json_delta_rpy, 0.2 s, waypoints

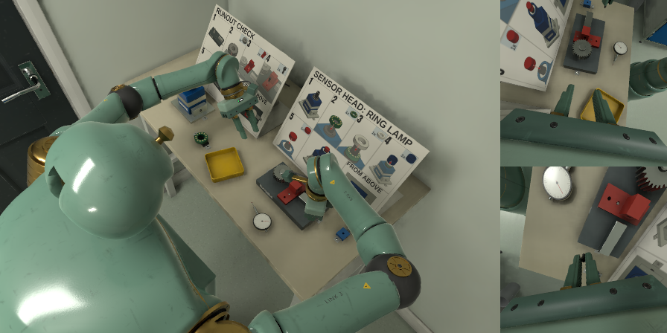R 490 -98 942, 1 -1 -100, 86 51 0, 9. L 548 209 993, -6 -57 -82, -99 10 0, 35. Base. Camera 33 -311 1827, 41 41 -81, 71 -70 0

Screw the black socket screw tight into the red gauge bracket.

{"right": {"position": {"x": -3.2, "y": 27.6, "z": 0.5}, "rotation": {"roll": 0.0, "pitch": 0.0, "yaw": 9.0}, "grip": 0.00}, "left": {"rotation": {"roll": 0.1, "pitch": 0.0, "yaw": 0.0}}, "base": {"forward": 0.0, "left": -0.1, "turn_left": 0.0}}
